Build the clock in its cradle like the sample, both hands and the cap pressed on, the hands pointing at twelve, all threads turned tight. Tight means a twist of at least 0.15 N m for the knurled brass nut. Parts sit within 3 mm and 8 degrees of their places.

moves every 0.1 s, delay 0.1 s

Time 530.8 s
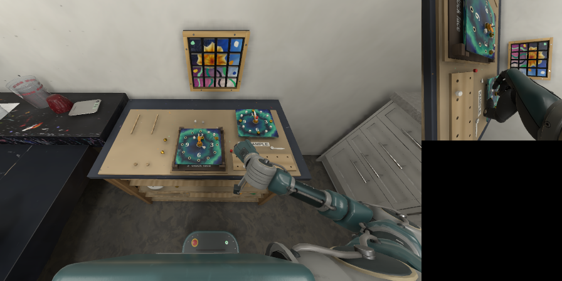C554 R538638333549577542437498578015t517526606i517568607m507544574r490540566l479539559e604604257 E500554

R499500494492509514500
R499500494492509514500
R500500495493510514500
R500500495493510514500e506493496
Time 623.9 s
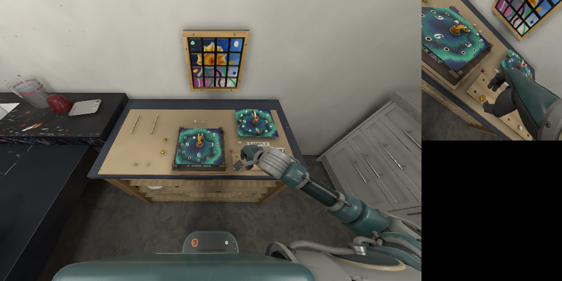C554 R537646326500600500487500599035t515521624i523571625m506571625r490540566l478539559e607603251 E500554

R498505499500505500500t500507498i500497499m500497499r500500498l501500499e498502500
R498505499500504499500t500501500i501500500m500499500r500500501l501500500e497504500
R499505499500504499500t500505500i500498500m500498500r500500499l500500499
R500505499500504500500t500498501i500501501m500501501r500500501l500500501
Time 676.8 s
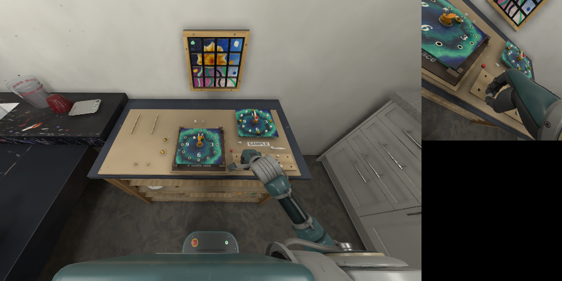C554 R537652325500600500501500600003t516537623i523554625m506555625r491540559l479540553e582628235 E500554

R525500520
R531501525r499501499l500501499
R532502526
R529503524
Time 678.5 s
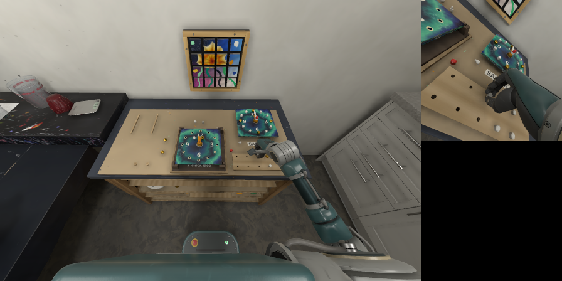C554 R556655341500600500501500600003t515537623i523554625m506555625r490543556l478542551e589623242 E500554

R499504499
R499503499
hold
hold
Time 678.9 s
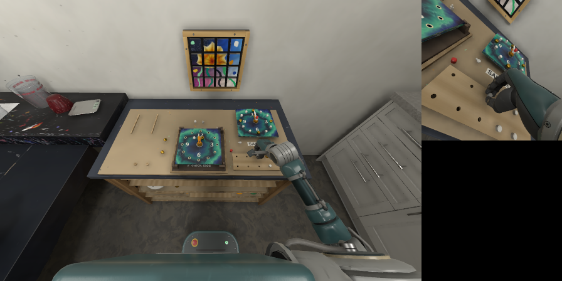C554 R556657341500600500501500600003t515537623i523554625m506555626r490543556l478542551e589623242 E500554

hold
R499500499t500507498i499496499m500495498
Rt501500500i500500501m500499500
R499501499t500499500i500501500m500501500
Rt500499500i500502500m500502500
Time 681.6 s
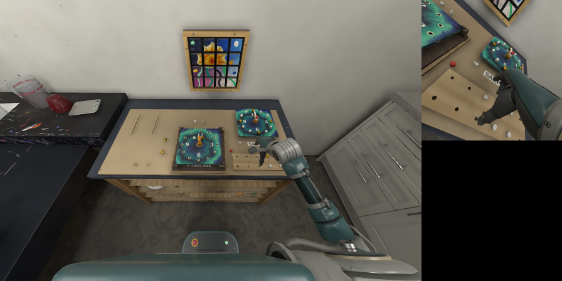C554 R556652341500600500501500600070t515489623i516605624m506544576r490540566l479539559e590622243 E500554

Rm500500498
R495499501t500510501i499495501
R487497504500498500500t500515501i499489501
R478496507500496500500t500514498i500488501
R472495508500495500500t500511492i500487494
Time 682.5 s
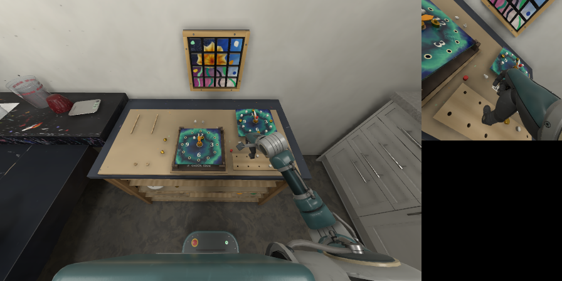C554 R539649346500600500491500600031t516515609i516578610m506544574r490540566l479539559e581626255 E500554

R459493513501493500500t500502499i500500501m500500499
R459493512501493500500t500500499i500497499m500499500
R459494512500492500500t500502499i500496498
R459494512500492500500t500503499i500498498
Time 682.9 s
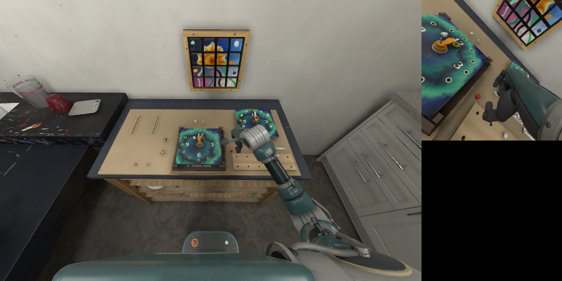C554 R525647351500600500481500598024t517520607i516575609m506544574r490540566l479539559e574627263 E500554

R459496512500493500500t499500500i500498499
R459497513500493501500t500502499i501495498m500501498r500500499l500500499
R460498512500493501500t500502500i500499500m500501500r499500500l501500500
R461498512501493500500t500503500i500498500m500500499
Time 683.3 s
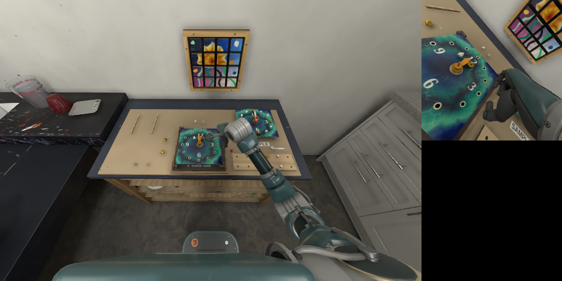C554 R506645357500600500470500595019t516522606i517569606m506544573r490540565l479539559e562627275 E500554

R464498511501493500500t501500500i500502501m500500501r500500501l500500501
R468498509500494500500i500501501
R473500507500495500500e488493515
R479504506500496500500e497491514
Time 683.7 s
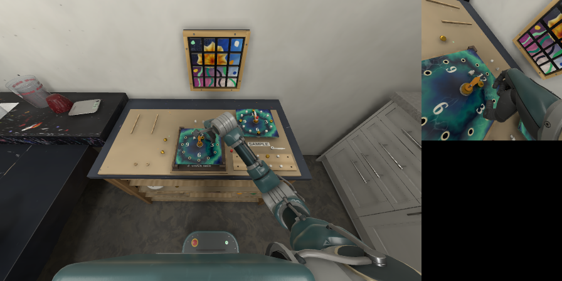C554 R493644362500600500461500592019t517523606i517570608m506544574r490540566l478539560e554625282 E500554

R485506504t500500501e501492510
R491508502e500497505
R494507500500499501500
hold
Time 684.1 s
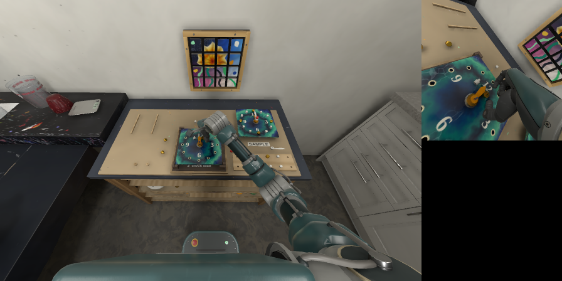C554 R487647363500600500458500591019t517523607i517570608m506544574r490540566l478539560e554623285 E500554

hold
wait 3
R499500499t500502499i500499499
R498501498t500505499i501496499m500500499r500500498l501500498
R498503497t500501500i500499500m500499500r500500499l501500500
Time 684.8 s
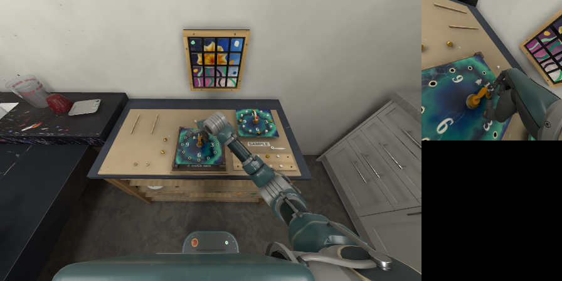C554 R487648364499600500458500591018t517523607i517570608m506544574r490540566l478539560e554623285 E500554

R498505497t500503499i500496499m500500499r500500499l500501499
R499506498t500499500i500501500m500500501r500500501l500500501
R499506499
R499505500
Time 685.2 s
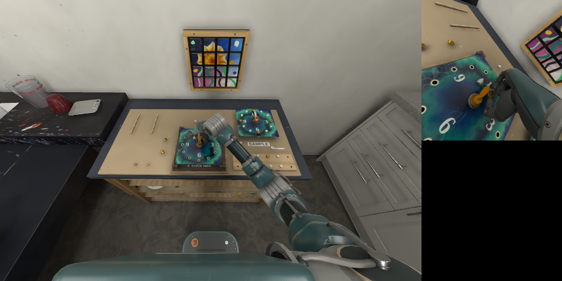C554 R486650363499600500458500591013t517527606i517567607m506543574r490540565l479539559e554623284 E500554

R499504500
R499503499
R499503499
R500502499
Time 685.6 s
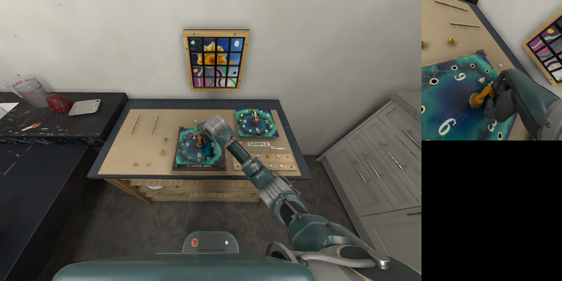C554 R486652363499600500458500591016t517525606i518569607m506543575r490540566l479539560e553624283 E500554

R500502499
hold
R499502499
hold
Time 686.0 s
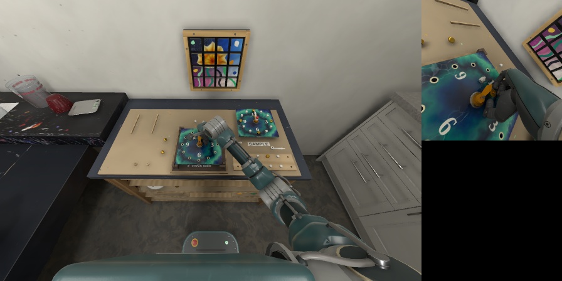C554 R487652363499600500458500591016t517525606i518569607m506543575r490540566l479539560e554624283 E500554

R499502499
R499500499
Ri499500501
Rt500500501
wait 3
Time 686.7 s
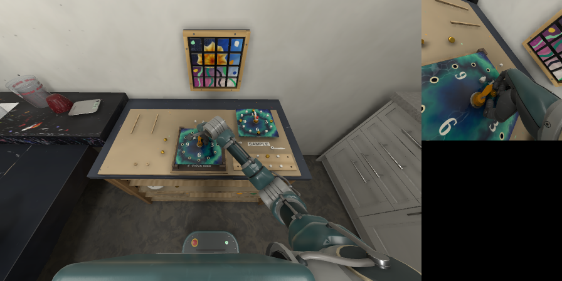C554 R486653363499600500458500591015t517525606i517568607m506543575r490540566l479539560e553624283 E500554

R499500499500500499500t500503500i500497501
Rt500505500i500495500
hold
R499500499i500495500
Ri500495500
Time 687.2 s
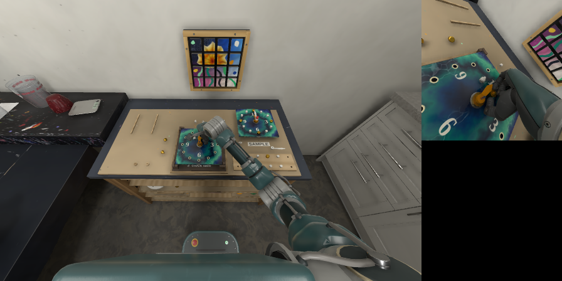C554 R486653363500600500458500591008t517530607i518564608m506543575r490540566l479539560e553624283 E500554

Rt500502500i500495500
Ri500499500
Rt500501499i500498499m500500499r500500499l500500499
Rt501504497i501496497m500500497r500500497l500500498
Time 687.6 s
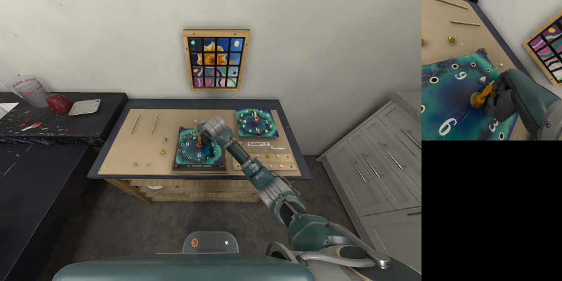C554 R486653363500600500458500591006t517531607i518561608m506543574r490540566l479539560e553624283 E500554

Rt501506497i501493497l501500497
R499500499501500499500i501494497m500500497r500500497
Rt500506498i501493498m500500497r500500497l501501497
Rm500500497r500500497
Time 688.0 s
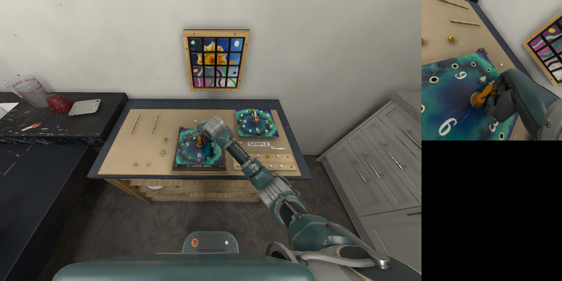C554 R486653363501600501458500591005t518532606i518560607m506544571r490540563l479539557e553624283 E500554

Ri501492497m500500497r500500497l500500498
Rt501506497m500500497r500500497l500500498
R500499499
R501498499m500500497r500501498l500501498
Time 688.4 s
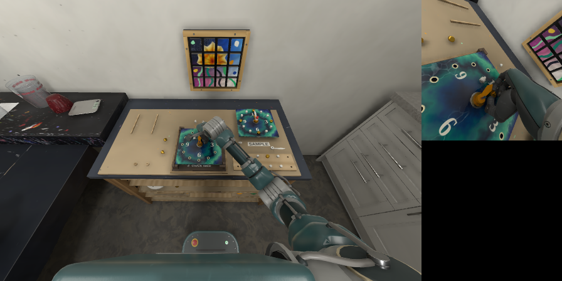C554 R486653363501600501458500591004t518532606i518560608m506544567r490540559l479540554e553624283 E500554

R502497500t500505498i501493497m500500497l500501498
R502495500t500502499i501495498
R502493500t500501499i501496498m500501499r499502499l500501499
R501490499m500501501r499502500l500501500
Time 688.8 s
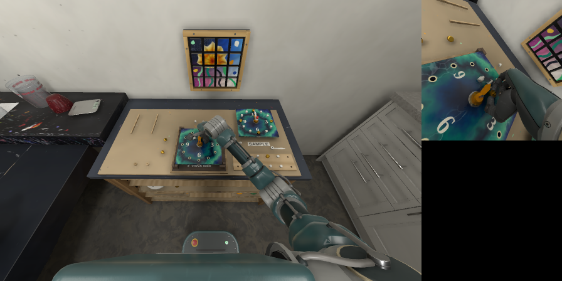C554 R488651363501600501458500591005t518532606i518560608m506544564r490541557l478541551e554624283 E500554

R501488499l500500501
R500485499r500500501
R499483499
R499480499
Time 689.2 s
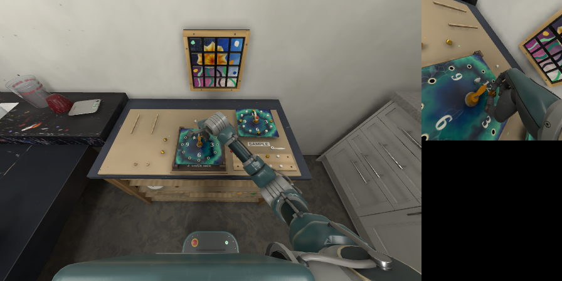C554 R488645363501600501458500591005t518532606i518561608m506545565r490542558l478541552e554622285 E500554

R499476499
R499474500
R499478499
R499484499
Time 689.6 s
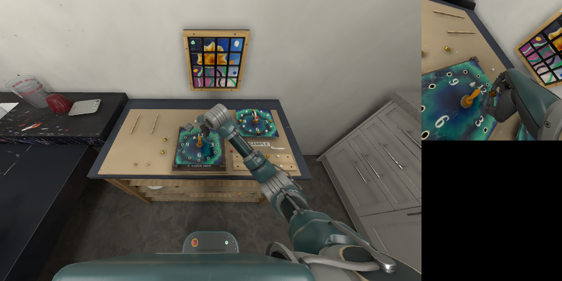C554 R488637363501600501458500591005t518532606i518561608m506545565r490542558l478541552e554621287 E500554

R499492499
hold
hold
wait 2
R507501495502497498500
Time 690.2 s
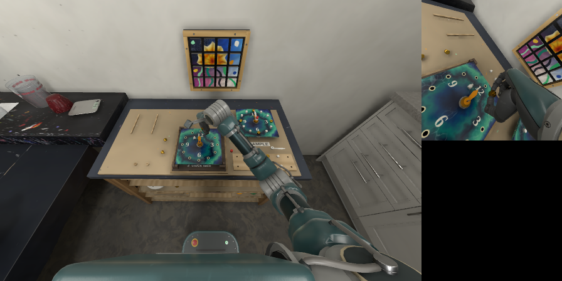C554 R488634363501600501458500591005t518532606i518561608m506545565r490542558l478541552e554619289 E500554

R516502491504495495500
R524504488507492492500
R528505487508491491500
R532506485509489489500
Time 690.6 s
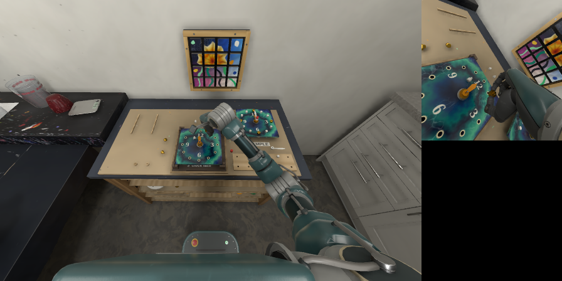C554 R496635361508599508450497587005t518532606i518561608m506545565r490542558l478541552e563620284 E500554

R534506484509488489500
R535506484510488488500
R536506483510488488500
R536507483510489488500
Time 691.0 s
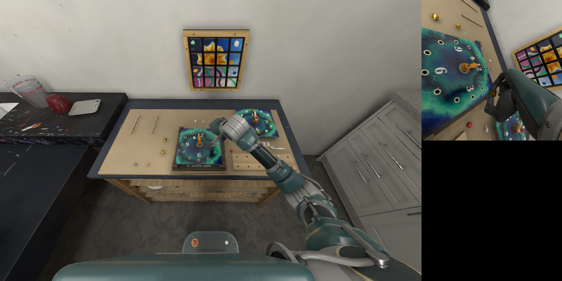C554 R511638355521595524436495577005t518532606i518561608m506545565r490542558l478541552e580618275 E500554

R536507484509489489500
R535507484509488489500
R535506484510488489500
R534506484510488488500
